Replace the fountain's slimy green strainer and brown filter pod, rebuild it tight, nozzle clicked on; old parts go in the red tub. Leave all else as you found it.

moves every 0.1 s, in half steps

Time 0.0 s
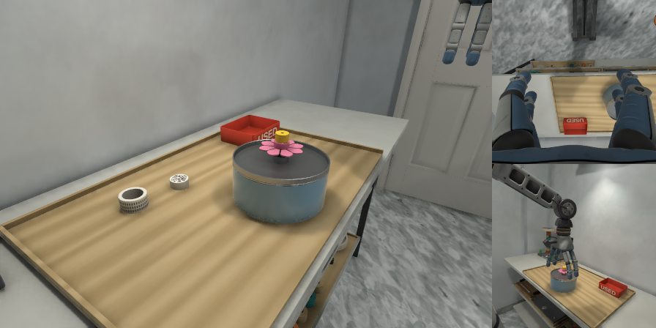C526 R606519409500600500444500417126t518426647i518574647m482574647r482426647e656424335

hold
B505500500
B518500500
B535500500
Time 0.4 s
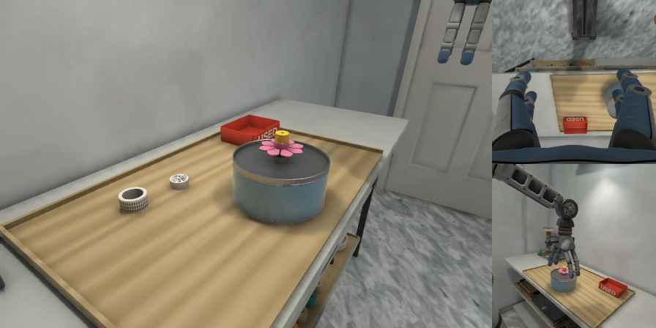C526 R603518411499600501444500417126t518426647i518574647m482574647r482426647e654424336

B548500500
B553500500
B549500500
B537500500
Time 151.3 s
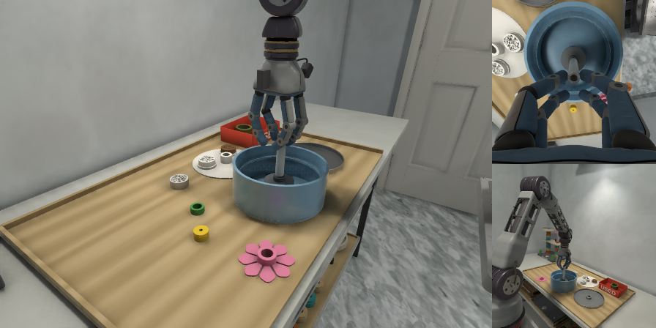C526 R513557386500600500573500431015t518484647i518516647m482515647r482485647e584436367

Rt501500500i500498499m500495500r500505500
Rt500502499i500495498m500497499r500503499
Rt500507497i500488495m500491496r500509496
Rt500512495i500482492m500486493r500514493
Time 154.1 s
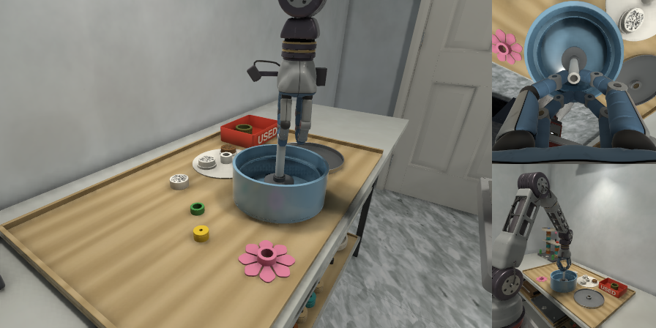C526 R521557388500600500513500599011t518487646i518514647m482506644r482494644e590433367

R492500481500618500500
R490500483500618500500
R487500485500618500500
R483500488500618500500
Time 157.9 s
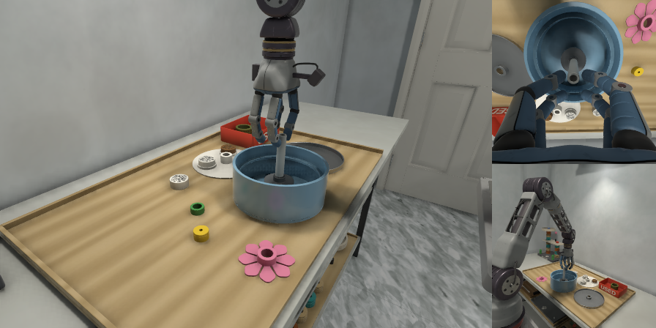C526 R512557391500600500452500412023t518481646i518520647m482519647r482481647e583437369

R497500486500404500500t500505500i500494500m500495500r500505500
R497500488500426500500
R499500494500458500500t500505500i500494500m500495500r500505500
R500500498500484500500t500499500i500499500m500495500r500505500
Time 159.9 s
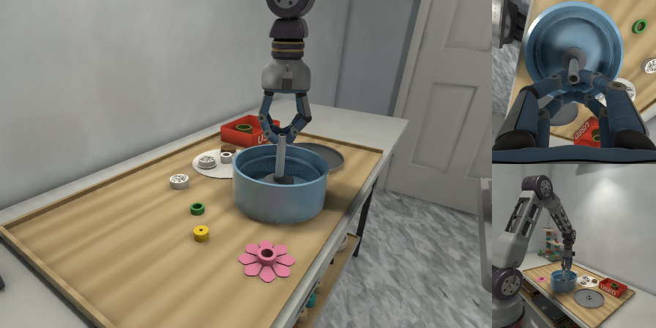C526 R517557393500600500402500518010t518487646i518513646m482505643r482495643e586435370

R517500488500626500500
R515500485500626498500
R512500483500628500500
R508500479500628500500
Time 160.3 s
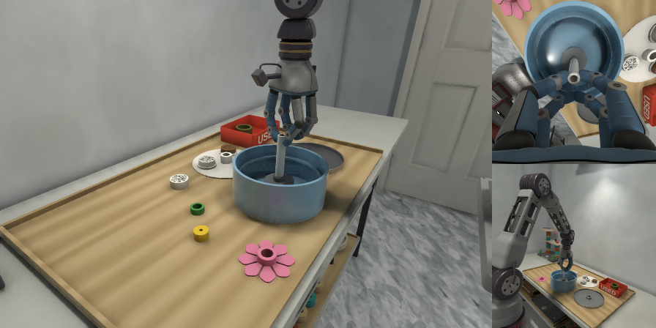C526 R520557391500600500451500587010t518487646i518513646m482505643r482495643e589434368

R504500480500626500500
R498500478500626500500
R494500478500626500500
R490500481500626500500
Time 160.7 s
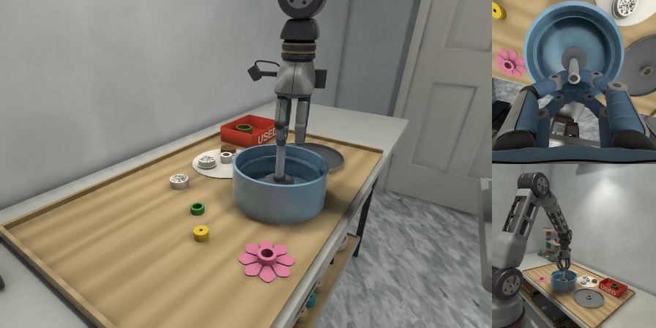C526 R520557387500600500537500593010t518487646i518513646m482505643r482495643e589433367

R486500483500626500500
R485500487500616500500
R485500491500598500500
R489500495500566500500
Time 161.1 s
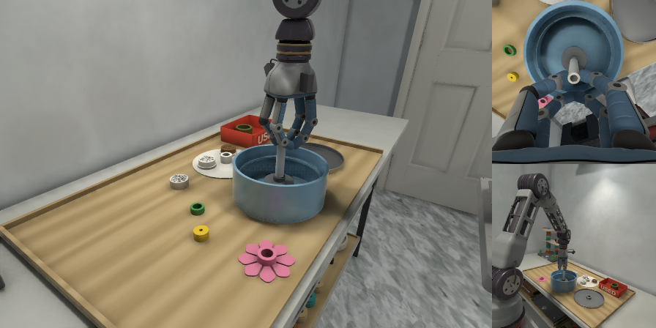C526 R518557385500600500592500539010t518487646i518513646m482505643r482495643e588434366

R494500499500532500500
hold
hold
R498500498500500500500
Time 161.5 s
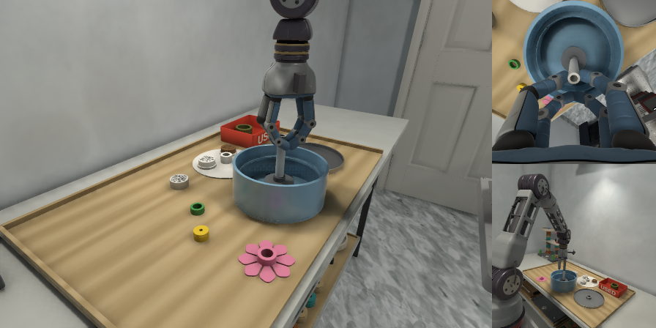C526 R517557385500600500597500526010t518487646i518513646m482505643r482495643e587434366

R498500498500510500500
R496500498500520500500
R496500498500522500500
R496500498500514500500
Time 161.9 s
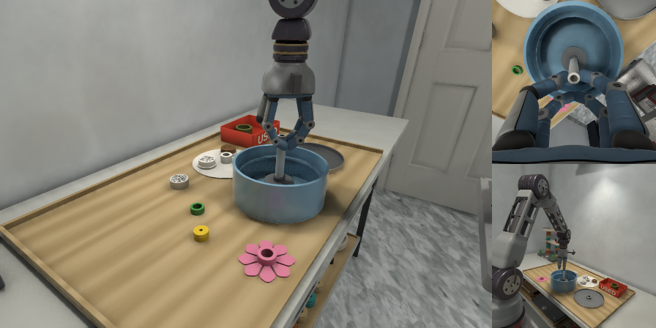C526 R517557384500600500599500514010t518487646i518513646m482505643r482495643e587434366

R498500498500506500500
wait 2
R500498500t501518492i499473486m500481489r500519489
Rt500506498i500490497m500493497r500507497
R498496498t500499500i500500501m500500501r500500501
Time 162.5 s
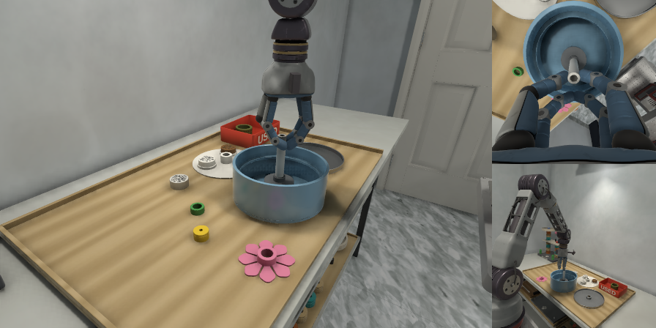C526 R517557384500600500599500513011t517487646i518514647m482505643r482495643e587434366

R498496498i500501500m500501500r500499500
Rt500499499
Ri500499499m500500499r500500499
Rt500497500i500501499m500502500r500498500
Rt500495501i500504499m500508501r500492501
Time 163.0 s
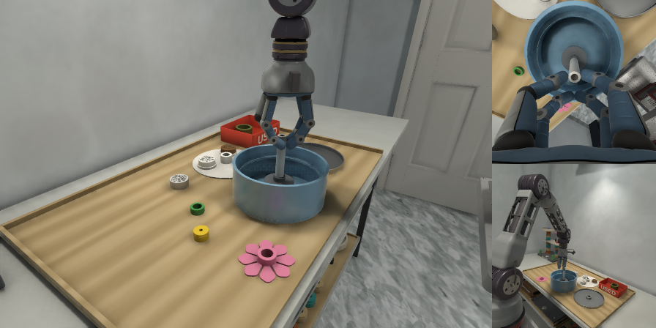C526 R516557384500600500599500513018t517484646i518518647m482508644r482492644e587434366

Rt501495501m500510502r500490502
Ri500503499m500510502r500490502
Ri500501500
R500492500m500504501r500496501
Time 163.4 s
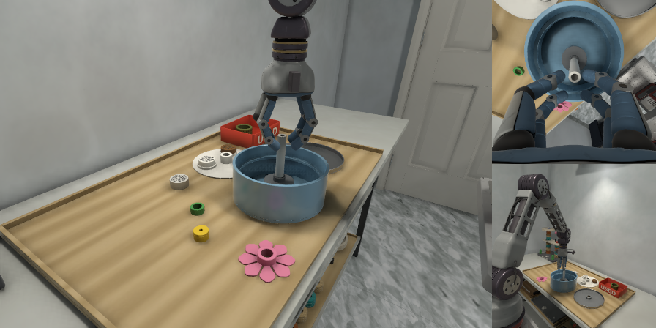C526 R516557384500600500599500513025t518480646i518521647m482518646r482482646e587434366

R500478500
R498464504500488500500t500496500i500503500m500505501r500495501
R497454510500466502500t500493500i500507500m500508501r500492501
R488462523500436500500t500490500i500510500m500511500r500489500
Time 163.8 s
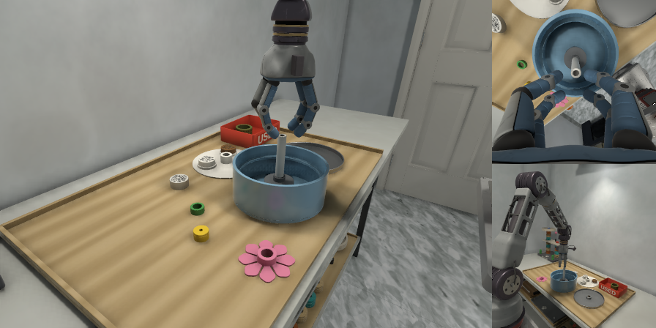C526 R516549385499600500596500528034t518475647i518525647m482524647r482476647e590433365

R480482542500408500500
R468508563500390500500
R461524580498384500500m500502500
R454536591500382500500
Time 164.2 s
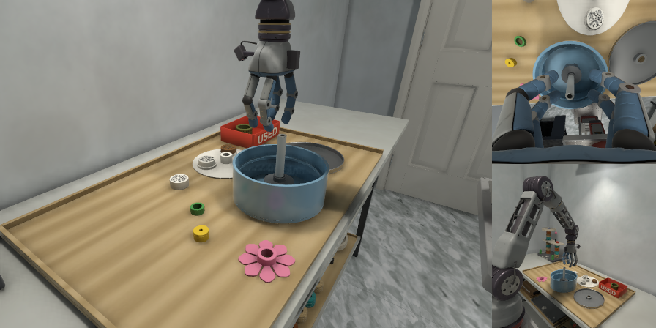C526 R509551399500600500551500586046t518469647i518531647m482531646r482469646e585436370

R453540597500382500500
R453538595500382500500
R453538595500382500500
R453538595500382502500
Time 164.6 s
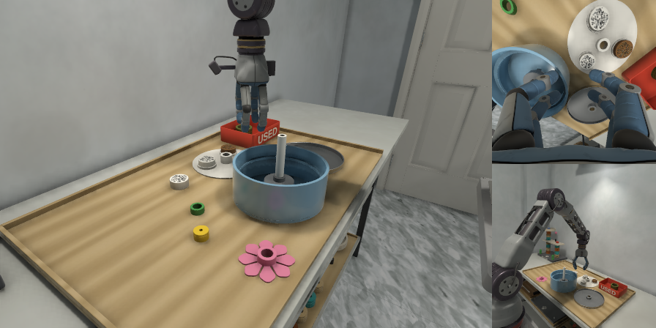C526 R500558415501600500482500598046t518469647i518531647m482531646r482469646e573446382

R451540597500380502500
R451542599500378502500
R451542597500378502500
R456546591500382500500
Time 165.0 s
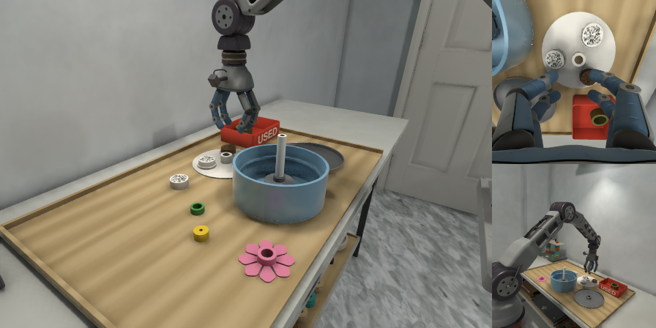C526 R489567438500600500410500543046t518469647i518531647m482531646r482469646e563459394

R466552569500402500500
R478558544500430502500
R490550521500462502500
R497538506
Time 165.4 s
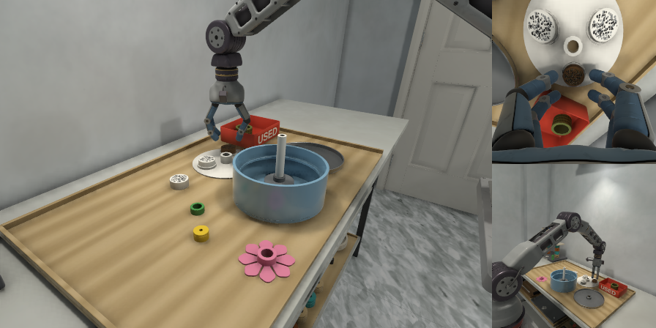C526 R485577446500600499400500502046t518469647i518531647m482531646r482469646e557471401

R500520500
hold
hold
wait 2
R500514498
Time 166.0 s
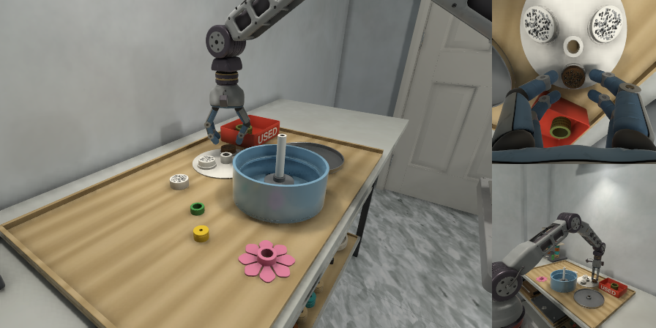C526 R485579446500600500400500502046t518469647i518531647m482531646r482469646e556472402

R502526500t500502500i500498500m500498500r500501500
R502536500t500505500i500495500m500495500r500505500
R502530500i500495500
R500522500t500505500i500495500m500495500r500505500
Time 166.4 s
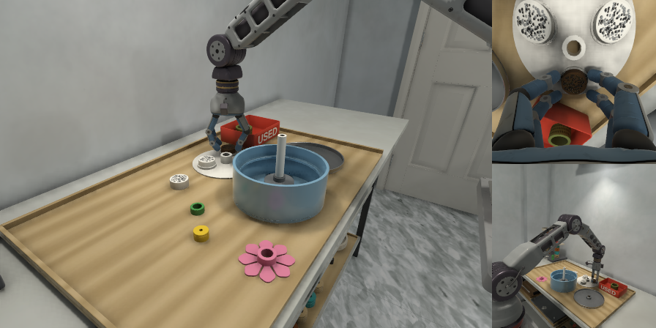C526 R485584446500600500400500502040t518472647i518528647m482528646r482471646e555475403

Rt500505500i500495500m500495500r500505500
Rt500505500i500495500m500495500r500504500
Rt500505500i500495500m500495500r500504500
Rt500505500i500495500m500495500r500504500
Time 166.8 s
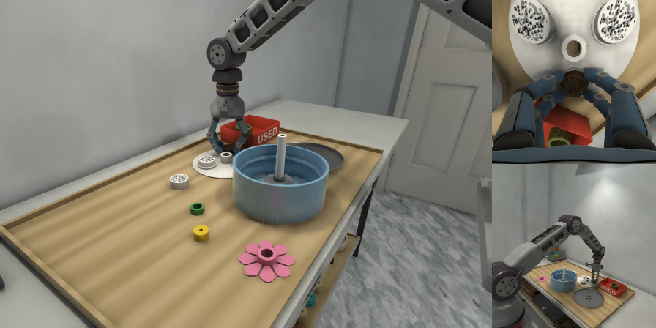C526 R485586446500600500400500502029t518478647i518523647m482523646r482477646e554475403

Rt501500500i500494500m500495500r500504500
Rt500499500i500499500m500501500r500505500
Rt500504499i500495498m500495499r500504499
Rt499509497i500491496m500491497r500509497
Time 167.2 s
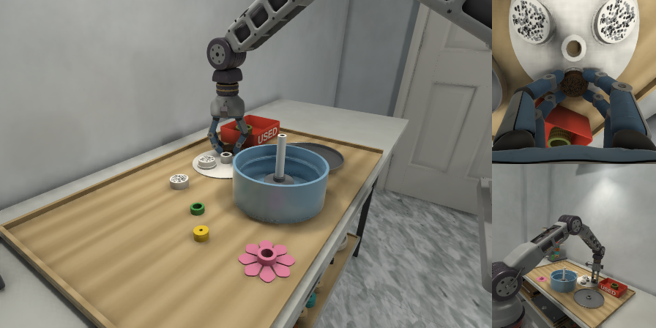C526 R485586446500600500400500502027t519478647i518521647m482521647r482479647e554475403

R500492500i500489496m500489496
R500478500t500507498r500509497
R502458502500492500500m500491497
R505438506500480500500
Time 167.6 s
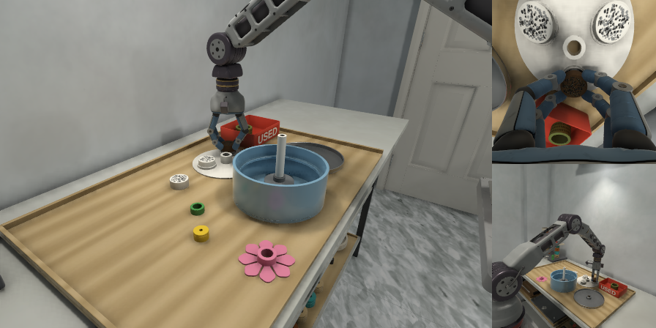C526 R486582446500600500400500500023t519480647i518520646m482520646r482480646e555473402

R514428519500462500500
R528434538500444500500
R544452560500432500500
R558470579500430500500t500507498i500489497m500490497r500510497
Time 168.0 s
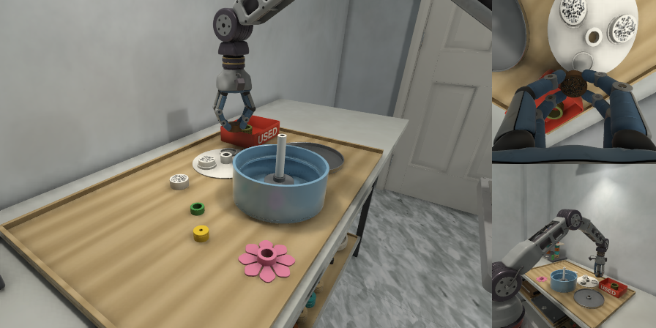C526 R490569453500600500406500466023t519480647i518520646m482520646r482480646e561468404

R567484588500430500500t500508497i500488496m500489496r500511496
R569492590500428500500t499509497i500487496m500487496r500513496
R562498581500436500500
R548506564500448500500
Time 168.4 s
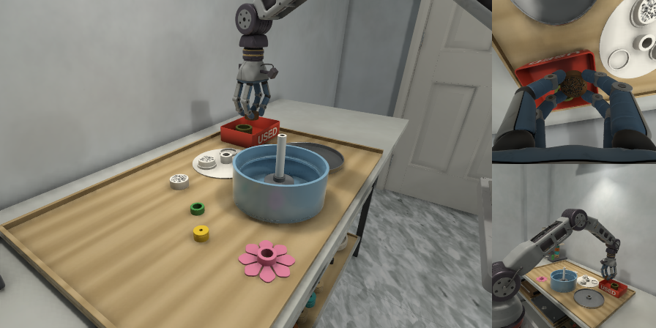C526 R504567470499600500432500426023t519481646i518519646m482519646r482480646e568467412

R530516539500466500500r500512496
R514522519
R505522506t500508497i500489496m500490496r500510496
Rt500506498i500491497m500492497r500508497
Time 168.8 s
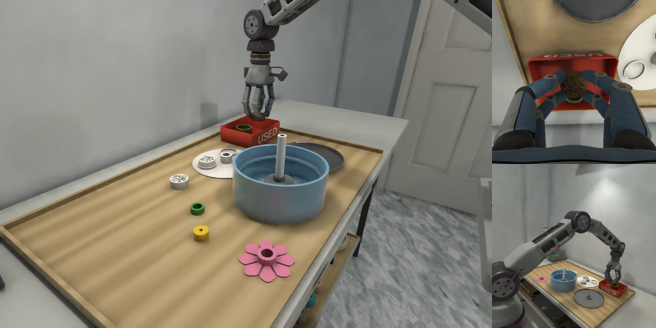C526 R508571476500600500444499417023t519481646i518519646m482519646r482480646e569470416

R500504500
hold
hold
R498512500
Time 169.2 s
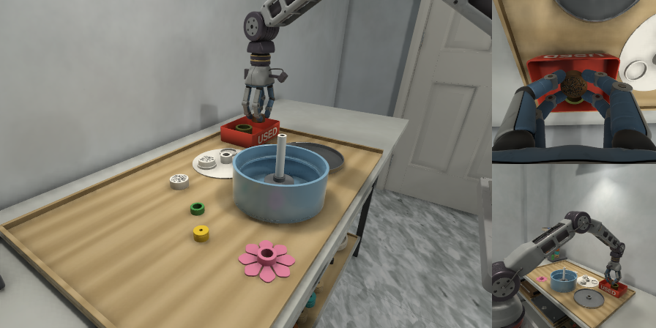C526 R508571476500600500444500417023t519481646i518520646m482519646r482480646e569470416

R498530502
R498556502
R500568502
R500562500
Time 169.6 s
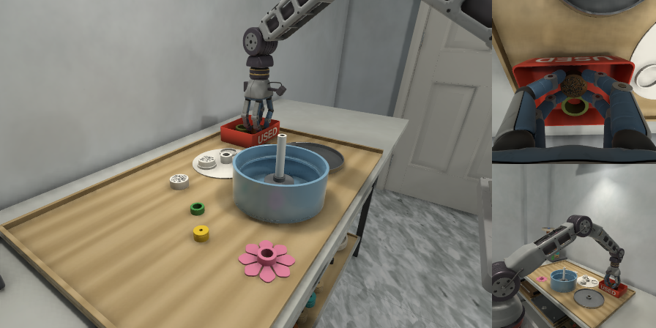C526 R507582476500600500444500417023t519481646i518520646m482519646r482480646e567474418

R500538500t500505498i500493498m500494498r500506498
R500520500t500502499i500498499m500498499r500502499
R500510500t500499500i500501500m500501500r500499500
hold
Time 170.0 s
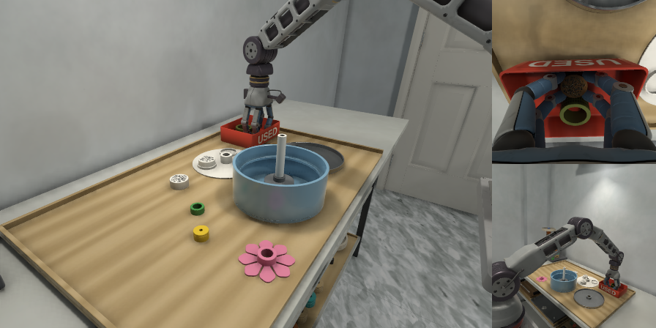C526 R507586476500600500444500417025t519480646i518521647m482521646r482479646e566477419

R500500500t500499500m500501500r500499500
Rt500499500i500501500m500501500r500499500
Rt500497500i500503500m500503500r500497500
Rt499493500i500507500m500506500r500493500
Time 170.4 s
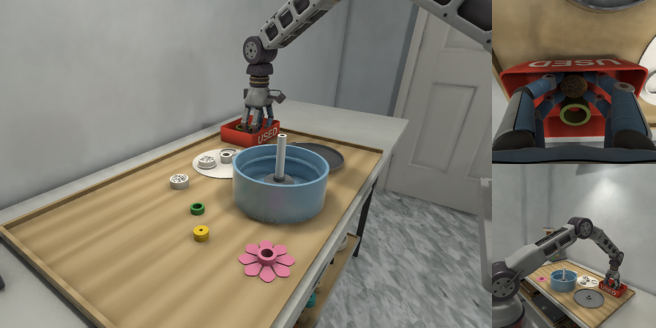C526 R507586476500600500444500417030t519477646i518523647m482523646r482477646e566477419

Rm500506500r500493500
Rt499497500i500504500m500504500r500496500
R500492500i500501500m500501500r500500501
R500478500
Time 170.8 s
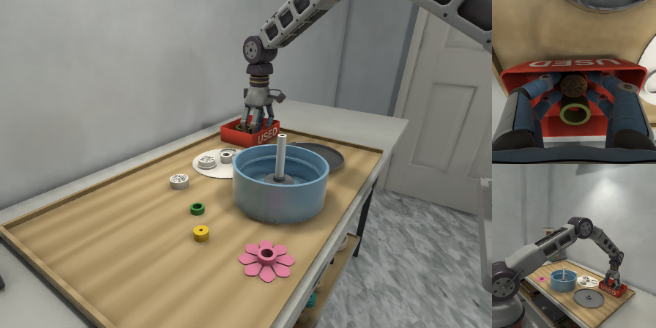C526 R507585476500600500444500417039t518473647i518528647m482527646r482472647e566477419

R500456500r500501500
R498436498
R493430491t500496500i500503500m500504500r500497500
R484444477r500496500
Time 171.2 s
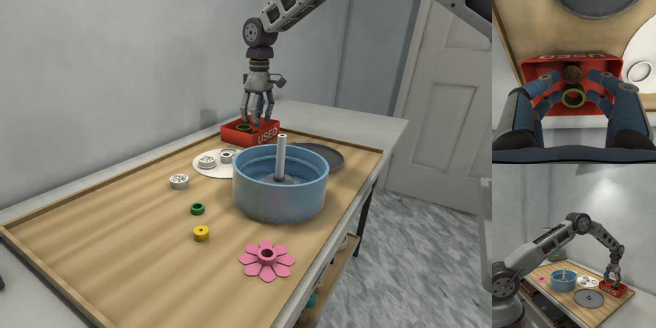C526 R506573475499600500444500417042t518471647i518529647m482529646r482472647e568471416

R472466456
R457486432500500498500
R444498413
R437504404
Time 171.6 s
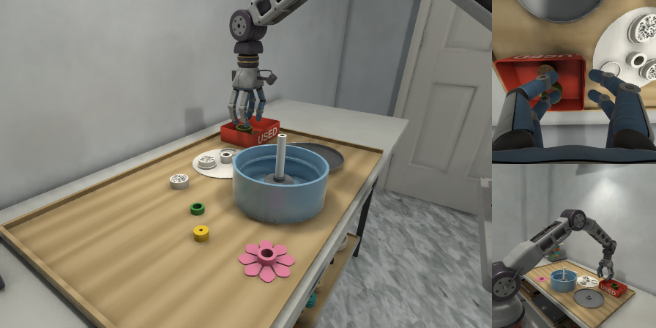C526 R499571463500600500444500417045t518469647i518530647m482531646r482469647e565468409

R436506402
R436506402
R436508402
R434506402
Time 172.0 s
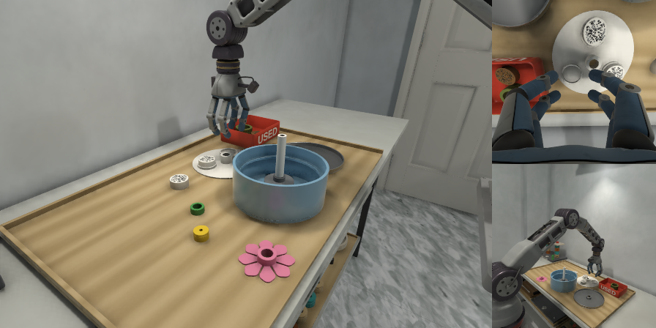C526 R486572443500600500444500417046t518469647i518531647m482531646r482469647e558467399

R434508402
R436506402
R436508402
R436506402
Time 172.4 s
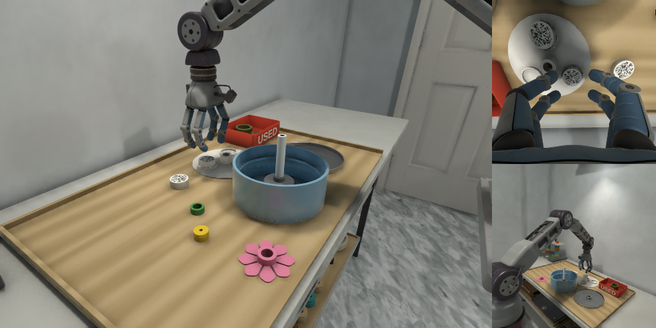C526 R472573420500600500444500417046t518469647i518531647m482531646r482469647e551469389

R437508404
R439506407
R450512422
R465518445
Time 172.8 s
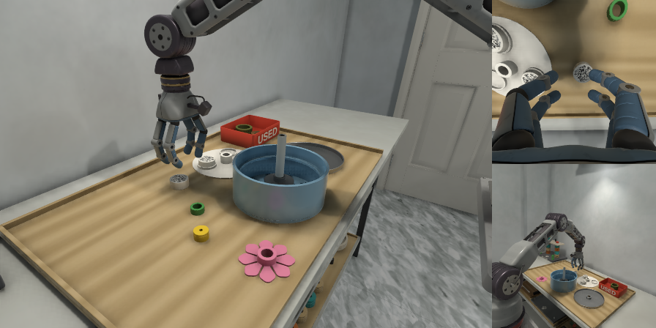C526 R461575403500600500444500417046t518469647i518531647m482531646r482469647e545474380

R481524470
R491528487
R498522498
R500516502
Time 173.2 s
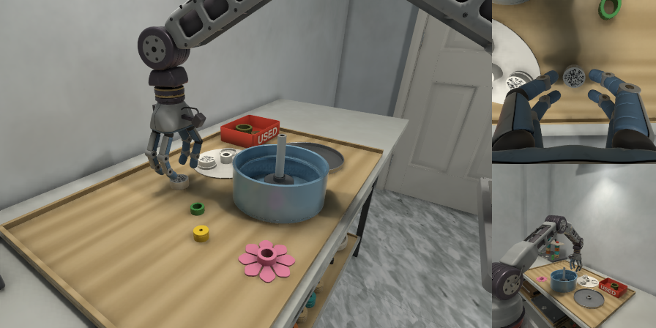C526 R459580400500600500444500417046t518469647i518531647m482531646r482469647e542478378

hold
R500502500
hold
hold
R500514500
